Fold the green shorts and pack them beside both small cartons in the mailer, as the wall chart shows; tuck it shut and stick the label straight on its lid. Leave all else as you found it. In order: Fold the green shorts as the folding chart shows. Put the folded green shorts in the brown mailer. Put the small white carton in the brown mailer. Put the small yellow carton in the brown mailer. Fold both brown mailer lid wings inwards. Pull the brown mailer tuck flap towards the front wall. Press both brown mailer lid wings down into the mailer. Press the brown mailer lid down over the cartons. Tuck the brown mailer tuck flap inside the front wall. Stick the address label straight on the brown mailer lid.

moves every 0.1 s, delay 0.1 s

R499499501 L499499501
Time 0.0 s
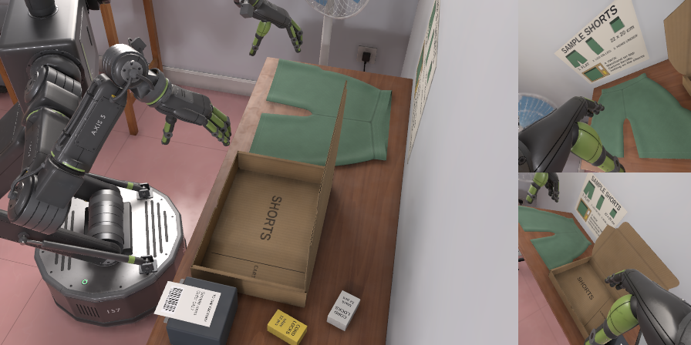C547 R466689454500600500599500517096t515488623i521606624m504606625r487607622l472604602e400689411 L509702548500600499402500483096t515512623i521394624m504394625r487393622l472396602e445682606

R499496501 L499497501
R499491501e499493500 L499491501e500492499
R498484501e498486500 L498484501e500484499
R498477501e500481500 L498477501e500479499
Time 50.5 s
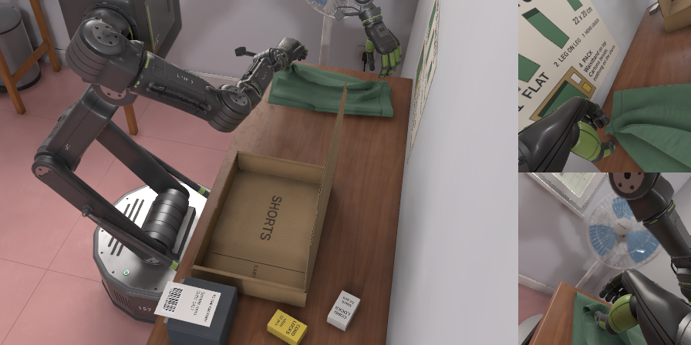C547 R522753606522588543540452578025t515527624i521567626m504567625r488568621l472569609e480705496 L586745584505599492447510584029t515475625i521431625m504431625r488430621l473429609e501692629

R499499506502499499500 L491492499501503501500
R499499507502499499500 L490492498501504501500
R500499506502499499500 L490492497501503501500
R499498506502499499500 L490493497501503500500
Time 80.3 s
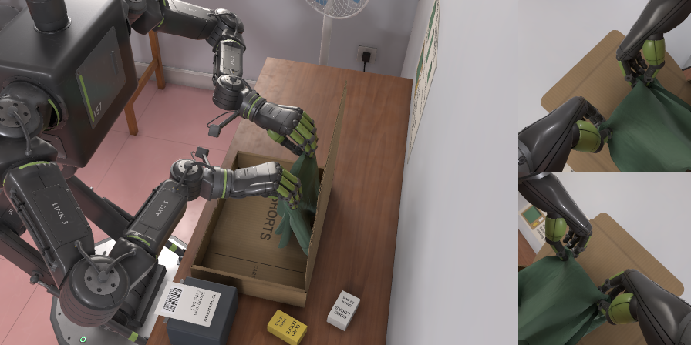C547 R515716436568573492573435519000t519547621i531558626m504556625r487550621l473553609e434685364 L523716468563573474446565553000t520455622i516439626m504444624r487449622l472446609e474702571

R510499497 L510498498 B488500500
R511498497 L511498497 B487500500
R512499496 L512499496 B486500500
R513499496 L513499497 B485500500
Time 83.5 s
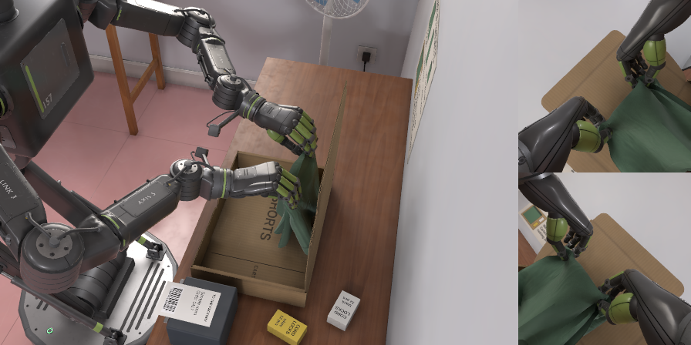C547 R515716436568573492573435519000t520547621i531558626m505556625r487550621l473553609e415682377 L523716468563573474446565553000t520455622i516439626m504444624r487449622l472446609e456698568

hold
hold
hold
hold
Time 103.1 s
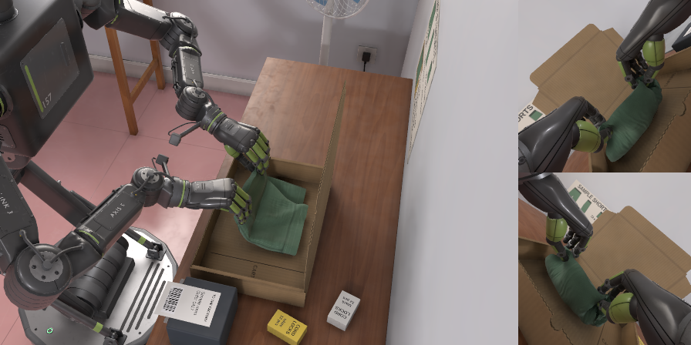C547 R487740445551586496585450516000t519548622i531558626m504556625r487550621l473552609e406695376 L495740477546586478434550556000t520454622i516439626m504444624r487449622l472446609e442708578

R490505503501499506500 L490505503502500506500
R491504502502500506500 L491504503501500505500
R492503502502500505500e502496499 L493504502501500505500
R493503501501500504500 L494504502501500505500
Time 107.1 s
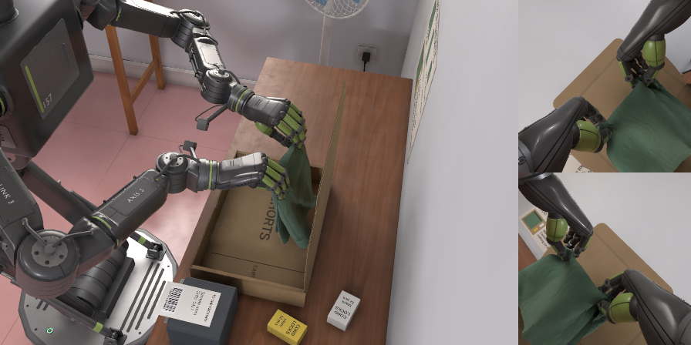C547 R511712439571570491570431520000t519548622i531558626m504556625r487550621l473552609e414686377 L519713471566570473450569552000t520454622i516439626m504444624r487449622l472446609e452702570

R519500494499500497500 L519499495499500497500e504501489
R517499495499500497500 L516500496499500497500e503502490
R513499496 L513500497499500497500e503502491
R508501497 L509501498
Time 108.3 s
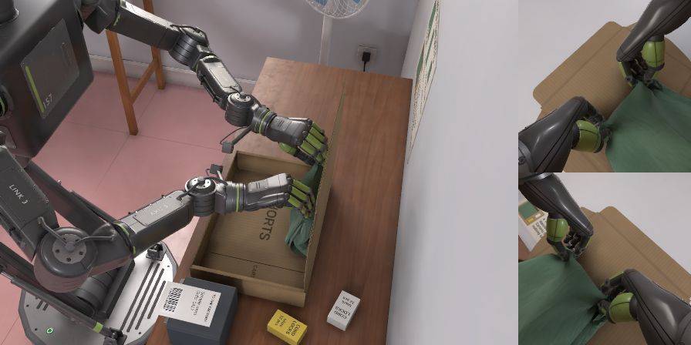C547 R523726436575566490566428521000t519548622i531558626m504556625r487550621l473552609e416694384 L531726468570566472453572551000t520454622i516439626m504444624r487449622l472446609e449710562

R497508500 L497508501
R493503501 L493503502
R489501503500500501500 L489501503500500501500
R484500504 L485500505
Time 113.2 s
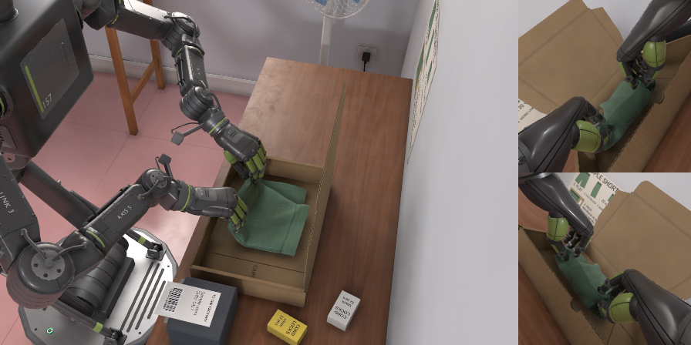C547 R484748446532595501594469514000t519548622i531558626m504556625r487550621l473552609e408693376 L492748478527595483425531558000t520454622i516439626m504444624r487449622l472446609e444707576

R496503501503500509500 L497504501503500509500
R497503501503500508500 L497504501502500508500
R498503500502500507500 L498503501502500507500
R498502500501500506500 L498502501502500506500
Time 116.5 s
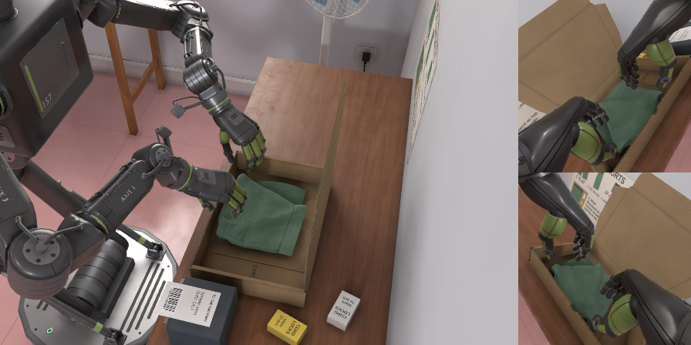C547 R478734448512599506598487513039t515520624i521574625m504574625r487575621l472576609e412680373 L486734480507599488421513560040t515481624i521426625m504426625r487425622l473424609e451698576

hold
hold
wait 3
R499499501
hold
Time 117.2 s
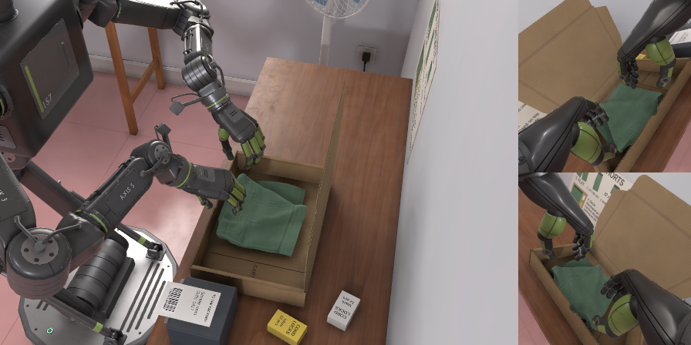C547 R478733447512599506598487513040t515519624i521574625m504574625r487575621l472576609e412680373 L486733480507599488421513560040t515481624i521426625m504426625r487425622l473424609e452697576

hold
hold
R498499498500499500500t500499500i500501500m500501500r500501500l501501500 L499497504501499500500
R496498495500498500500t500498500i500502500m500502500r500503500l501503500 L500494509t500501500l500499500
R494496493500497500500 L500491513500499500500
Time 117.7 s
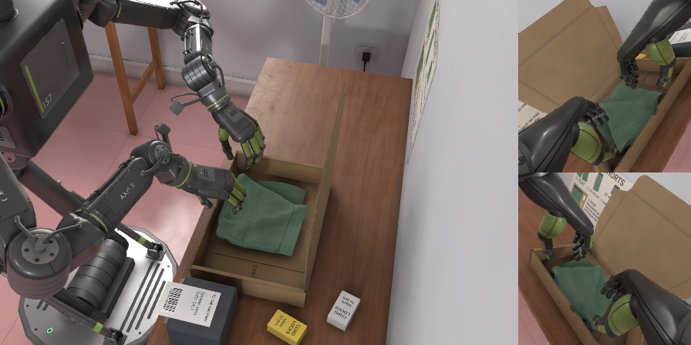C547 R478733447512599506598488513041t515519624i521575625m504575625r487575621l472577609e411680372 L486732481507599489420512559040t515481624i521426625m504426625r487425622l473424609e451696578

R493496493500496500500t500496500i500503500m500503500r500503500l500503500 L499490515500498500500m500499500r500499500
R492496492499496500500t500497500 L499489518501498501500
R492495491499496500500t500496500i500504500m500504500r500504500l500504500 L500488520501498501500t500501500i500499500l500499500
R491495489499495500500e489488490 L500487522501498501500
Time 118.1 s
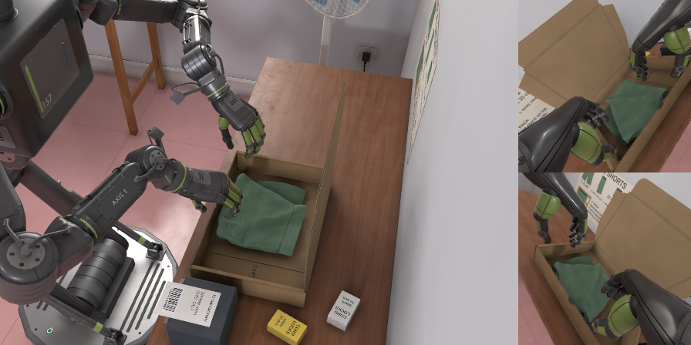C547 R475732443511599506597488519047t515515624i521578625m504578625r487579621l473580609e407677368 L486728488507599490419511557041t515481624i521426625m504425625r487424622l473423609e449692584

R490495488500495500500t500495500i500505500m500505500r501505500l500505500e486489489 L500486524501498501500m500499500r500499500l500499500
R490495487500495500500 L500485526502498501500
R489495487499494501500t500495500i500505500m500505500r500504500l500504500 L500484527502497501500t500501500i499499500m500499500l500499500
R489494486499494501500r500503500 L500484528501497501500
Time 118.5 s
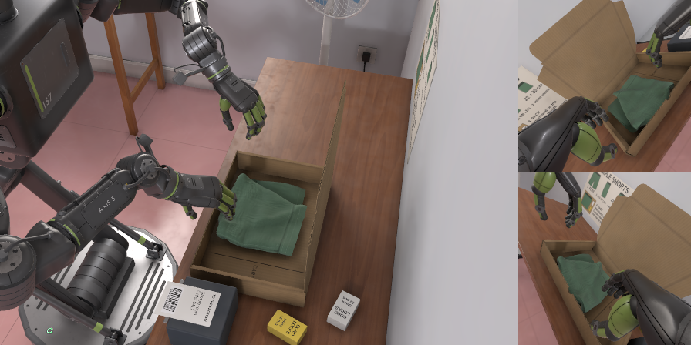C547 R471730438510599506596488527057t515511624i521583625m504583625r488584621l473586609e400673363 L487722499506600492417509555043t515482624i521425625m504424625r487424622l473422609e445685592

R489494486499494500500t500495500i500505500m500504500r500505500l500503499 L500484529501497501500t500501500i500498500m500499500r500499500l500499500
R488494486499493500500m500503500l500503499 L500483529502497501500t500501500
R488494485499493501500t500495500i500504500m500505500r500505500l500504499 L500482529502497501500t500501500m500499500r500499500l500499500
R489494485499494501500i500503500 L500483529502498502500t500501500
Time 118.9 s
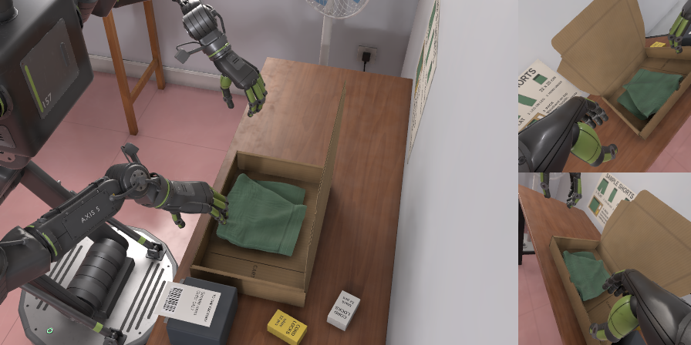C547 R466728432509599506592490537067t515506624i521588625m504588625r488589621l472591609e392669359 L487715512505600494414507551045t515483624i521423625m504423625r487423622l472421609e438677601

R489494485499494500500t500495500i500505500m500505500r500505500l500504499 L501483529501498502500t500501500i500499500m500499500r500499500l500499500
R489494486499494500500 L501483529501497501500l500499500
R488495486499494501500t500495500i500505500m501505500r500505500l500504498 L500484528502497501500t500501500r500499500l500499500
R489495487500494501500i500503500r500503500 L499485526502497501500
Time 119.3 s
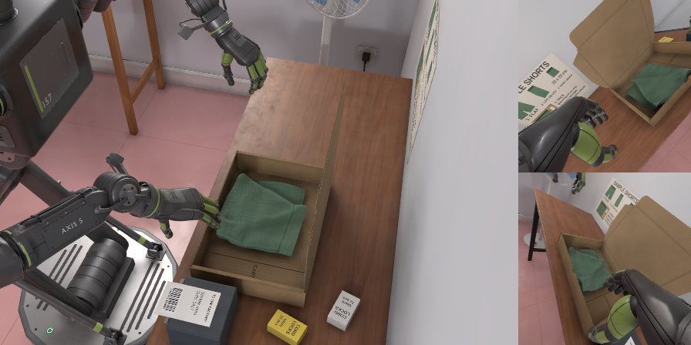C547 R461726425508600505589491546078t515500624i521594625m504593625r488594621l472595607e383665356 L487708525503600497412504547047t515484624i521422625m504422625r487422622l472420609e430669608

R491495488500495500500t500496500i500504500m500504500r500504500l500503499 L500486525501497501500t500501500i500499500m500499500r500499500l500499500
R491495488499495500500i500502500 L500487523501498501500
R491495489499495501500t500497500i500503500m500503500r500503500l500502499 L500487520501498501500t500501500
R492496491499496501500 L500489518
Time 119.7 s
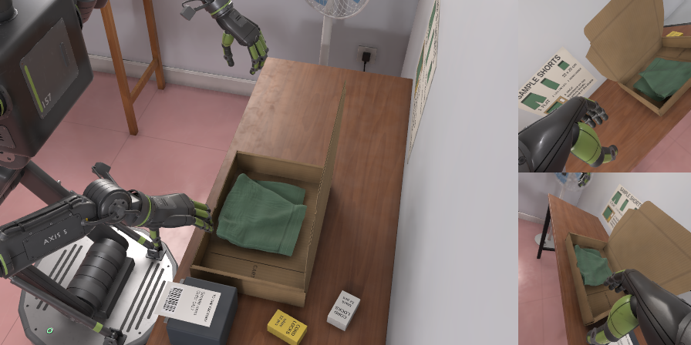C547 R458724420507600505585492552086t515496624i521598625m504597625r488598622l472598606e378664355 L488703535501600498410502544048t515485624i521421625m504421625r487421621l472419609e425665611

R494497492499497500500t500498500i500502500m500502500r500502500l500502499 L500491516501499500500
R495497494500497500500 L499492513501499500500
R495497495500498500500 L499493510501499501500
R497498496 L500496506
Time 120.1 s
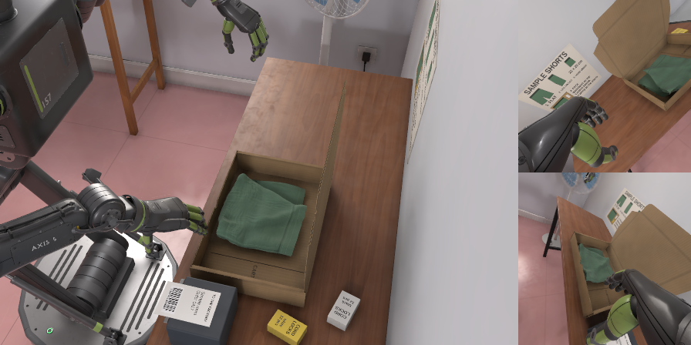C547 R455722416506600504582493557092t514493624i521600625m504600625r488601622l472599605e373663354 L488699543501600500409501543049t515485624i521421625m504421625r487421621l472419609e419661614

L499498502
hold
hold
hold
B506496500
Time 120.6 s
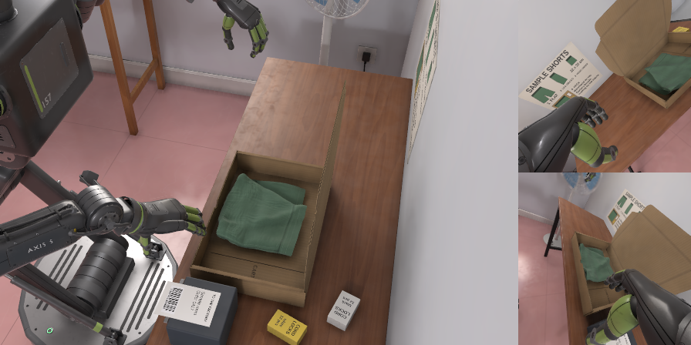C547 R454722416506600504582493557092t514493624i521600625m504600625r488601622l472600605e373663354 L488698544500600500409500542049t515485624i521421625m504421625r487421621l472419609e419660614

B517488500
R501501498 B529480500
B539473500
B545469499
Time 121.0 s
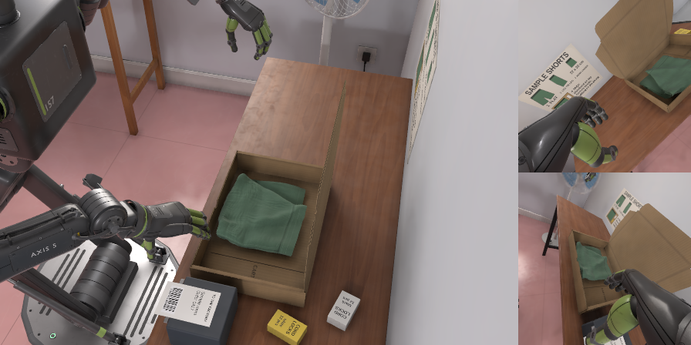C547 R458721411507600503582493557092t515493624i521600625m504600625r488601622l472600605e378663348 L492698539500600500409501542049t515485624i521421625m504421625r487421621l472419609e424661608

B548467499
B547468499
B543471500
B535476500
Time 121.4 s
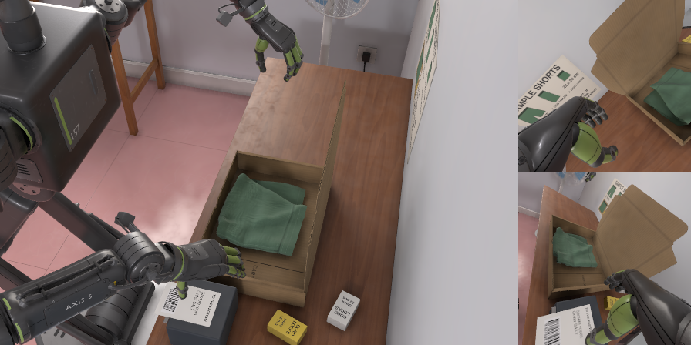C547 R476723390506600504582493557092t515493624i521600625m504600625r488601622l472600605e394663329 L510698518500600500409500542049t515485624i521421625m504421625r487421621l472419609e441660588

B526482500
B515490500
hold
hold
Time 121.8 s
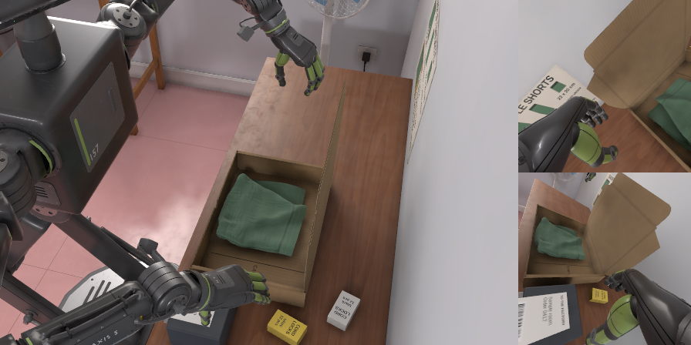C547 R486723378506600504582493557092t515493624i521600625m504600625r488601622l472600605e403663318 L520698506500600501409500542049t515485624i521421625m504421625r487421621l472419609e450660578

hold
L501500500
hold
hold
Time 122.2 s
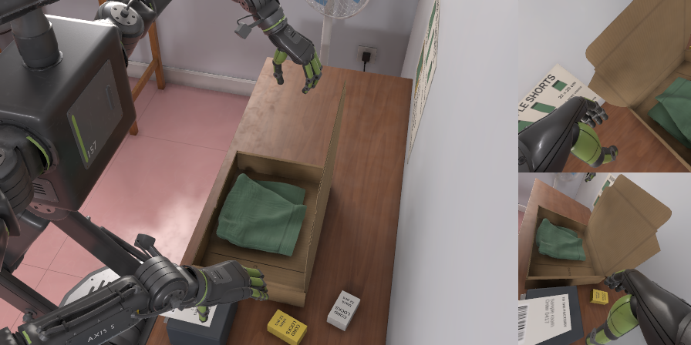C547 R485722380506600504582493557092t515493624i521600625m504600625r488601622l472600605e403663318 L519698508500600500409500542049t515485624i521421625m504421625r487421621l472419609e450660578

hold
hold
hold
R502499497500498500500
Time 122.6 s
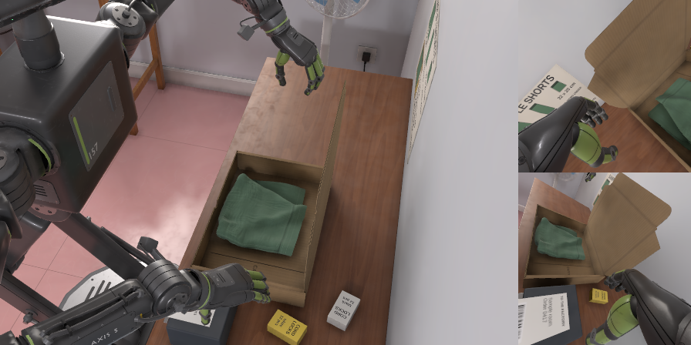C547 R485722379506600504582493557092t515493624i521600625m504600625r488601622l472600605e404663318 L519698507500600500409500542049t515485624i521421625m504421625r487421621l472419609e450661577

R507500493500496500500m500501500
R510501491500494500500
R511501491500494500500
R512501491500493500500
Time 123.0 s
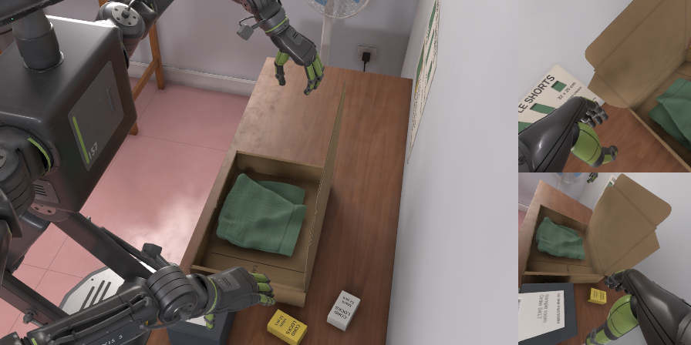C547 R489723376505600504578493563092t514493624i521600625m504601625r488601622l472600605e406663318 L519698507500600500409500542049t515485624i521421625m504421625r487421621l472419609e450661577

R513501490500492500500t501499500r500501500l500501499
R515501489500492500500
R516502489500492500500i500501500
R516503490500491500500
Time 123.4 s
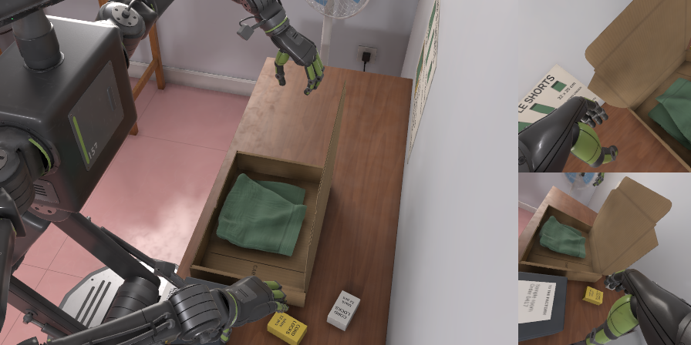C547 R494724373504600505571493570093t515492624i521600625m504601625r487601622l473598605e410664319 L519698507500600500409500542049t515485624i521421625m504421625r487421621l472419609e450660577

R517503491500491500500m500501500
R519503491500491500500
R519504491500491500500r500501500l499504498
R519504492500492499500e522505508
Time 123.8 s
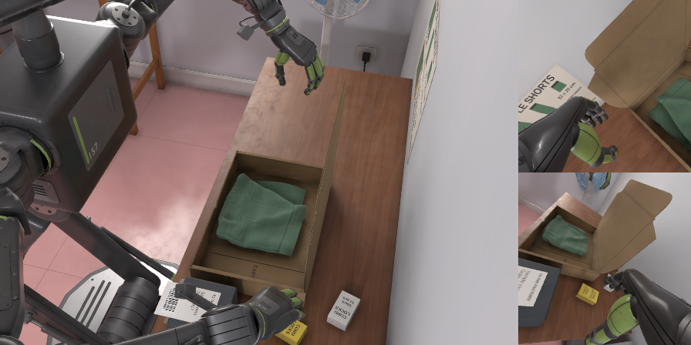C547 R504726368503600506559493581094t515492624i521602625m504601625r487602622l473598606e421667322 L519698507500600500409500542049t515485624i521421625m504421625r487421621l472419609e450660577

R519505493500492500500t500499500e522502509
R520505493500492500500
R520505494500493500500
R519505495499494500500
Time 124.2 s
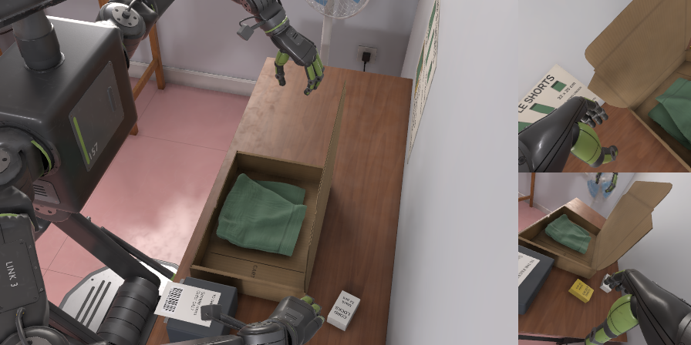C547 R513728365502600507548493587095t515491624i521602625m504601625r487602622l472599605e432669327 L519699507500600500409500542049t515485624i521421625m504421625r487421621l472419609e450661578

R519506496499495499500
R521507499499495499500
R522508502499495500500
R523508506499496500500
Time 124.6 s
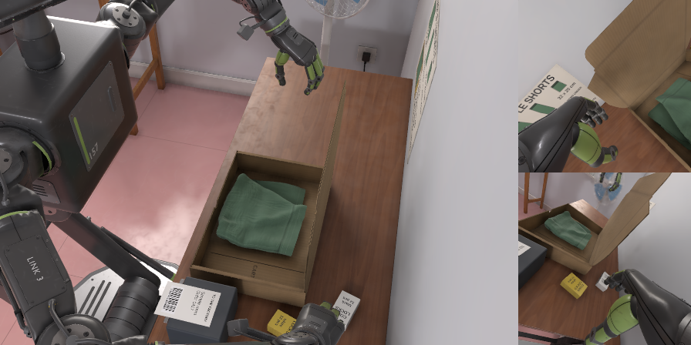C547 R522732364501600507541493591095t515491624i521602625m504602625r487602622l472600605e443673335 L519698507500600500409500542049t515485624i521421625m504421625r487421621l472419609e450661578

R523509510499496500500
R520510513499497500500
R517510515499498500500
R514509517
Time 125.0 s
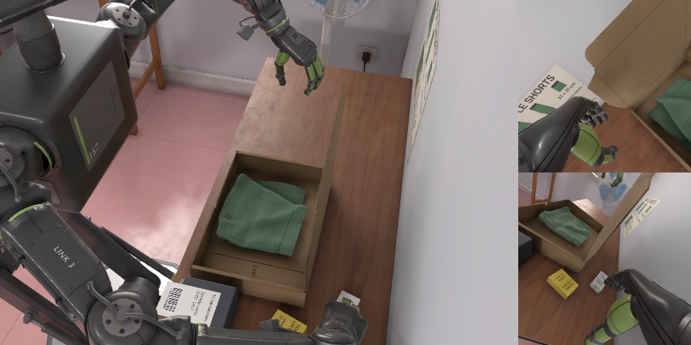C547 R532736369500600506536495593095t515491624i521602625m504602625r487602622l472600605e454676346 L520699507500600500409500542049t515485624i521421625m504421625r487421621l472419609e450661578

R510508520
R509507525e513502517
R509507530e514501518
R509506533
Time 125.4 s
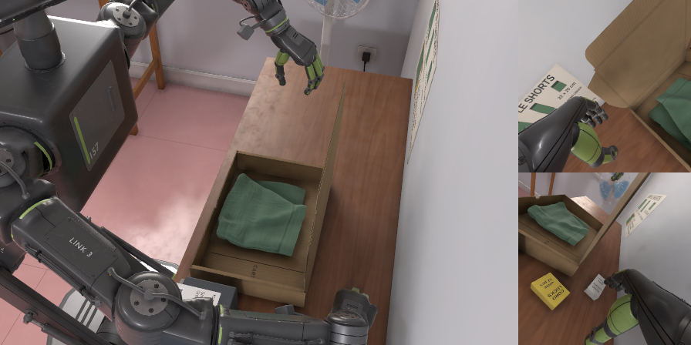C547 R537740379500600505535495593095t515491624i521602625m504602625r487602622l472600605e460677354 L519698507500600500409500542049t515485624i521421625m504421625r487421621l472419609e450660578

R508507532500500500500
R507507526
R504507519
R502508510
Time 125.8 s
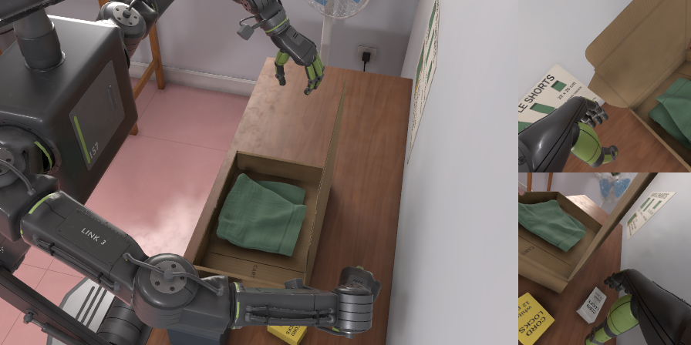C547 R541743391500600505535495593095t515491624i521602625m504602625r487602622l472600605e463679361 L519699508500600500409500542049t515485624i521421625m504421625r487421621l472419609e450660578

R500508504
R499508501
R499508500
R499508500
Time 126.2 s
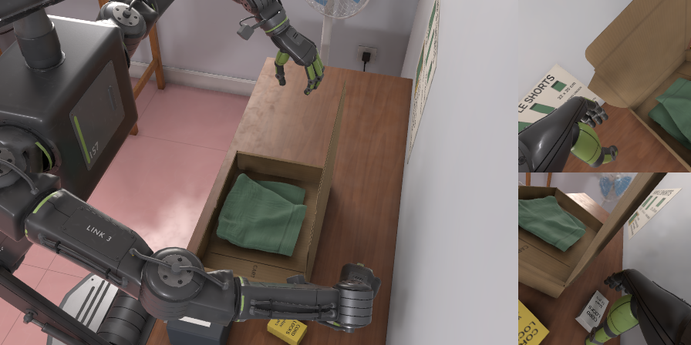C547 R542747394500600505535495593095t515491624i521602625m504602625r487602622l472600605e464681365 L519699507500600500409500542049t515485624i521421625m504421625r487421621l472419609e450660578

R499508501
R498507501
R498507499
R499507499
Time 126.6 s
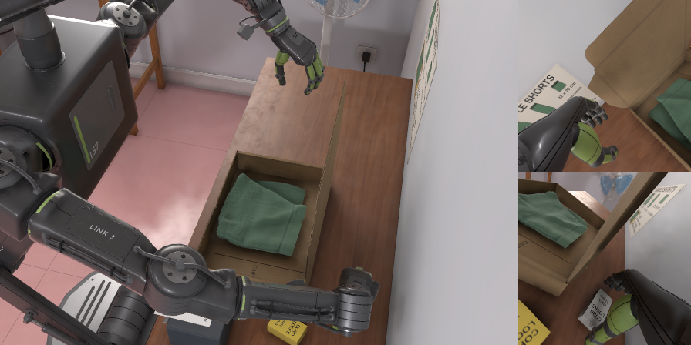C547 R542752395500600505535495593095t515491624i521602625m504602625r487602622l472600605e465684368 L519699507500600500409500542049t515485624i521421625m504421625r487421621l472419609e450660578

R499506500
R498505500
R498504500
hold
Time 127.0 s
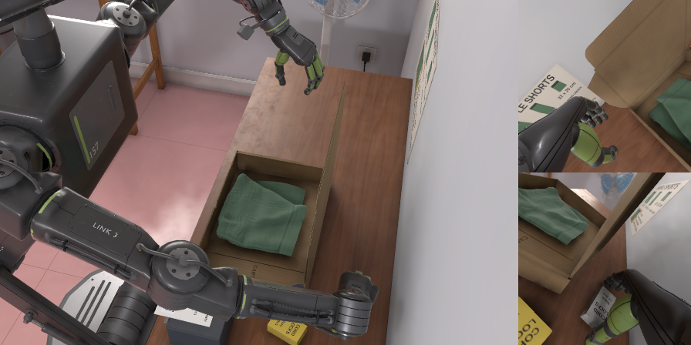C547 R542755395500600505535495593095t515491624i521602625m504602625r487602622l472600605e466685371 L519699508500600500409500542049t515485624i521421625m504421625r487421621l472419609e450660578

hold
hold
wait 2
R498498498
hold
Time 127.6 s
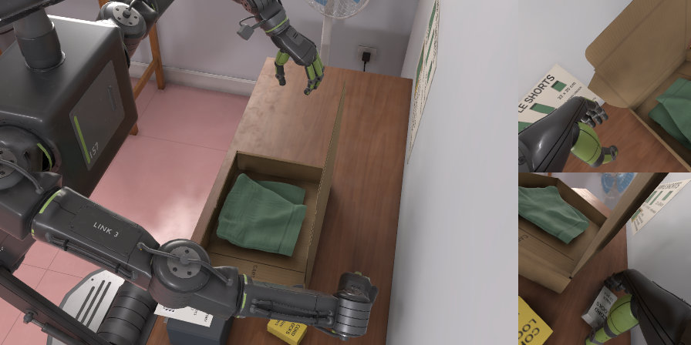C547 R542755395500600505535495593095t515491624i521602625m504602625r487602622l472600605e466686372 L519699507500600500409500542049t515485624i521421625m504421625r487421621l472419609e450660578

hold
hold
Rt500505500i500494500m500495500r500495500l500496502
R498499500t500511500i500488500m500489500r500489500l500491504
Rt500512500i500488500m500488500r500488500l500489504
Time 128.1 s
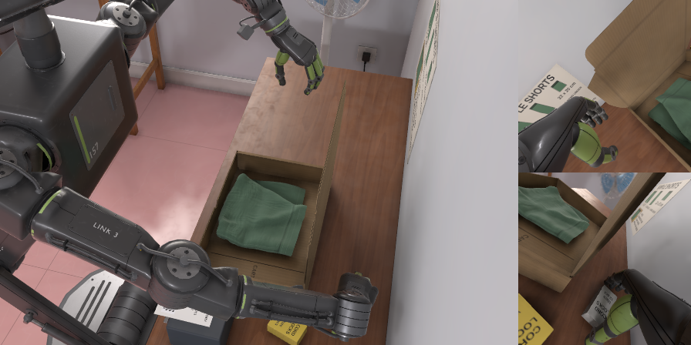C547 R542755394500600505535495593092t515493624i521600626m504600625r487601622l472599605e466686371 L519699507500600500409500542049t515485624i521421625m504421625r487421621l472419609e450660578

Rt500511500i500489500m500488500r500488500l500489502
Rt500510500i500495500m500494500r500490500l500494501
Rt500501500i500501500m500495500r500495500l500497500
Rt500502500i500499500m500499500r500496500
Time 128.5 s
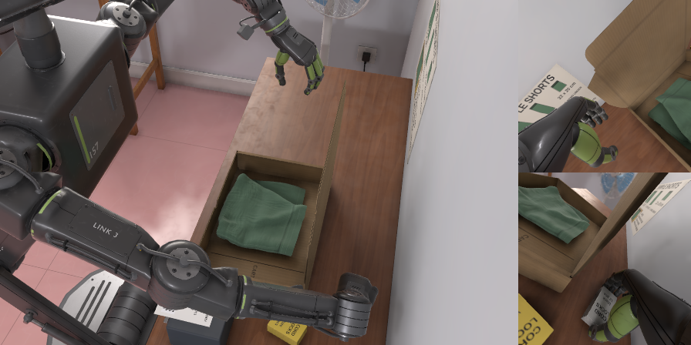C547 R542755394500600505535495593068t515504624i521588625m504586625r488585622l472585609e466686371 L519699507500600500409500542049t515485624i521421625m504421625r487421621l472419609e450660578

Rt500507500i500495500r500498500
Rt500509500
Rm500498499l500499500
Ri500495500
Rm500498500
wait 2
R499496500
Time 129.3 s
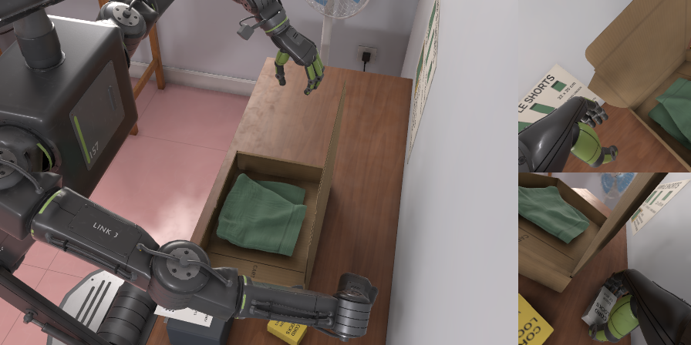C547 R542755394500600505535495593066t515505624i521588625m504586625r488583622l473583609e466686371 L519699507500600500409500542049t515485624i521421625m504421625r487421621l472419609e450660578

R498494500
R498492499
R498491499
R499490499
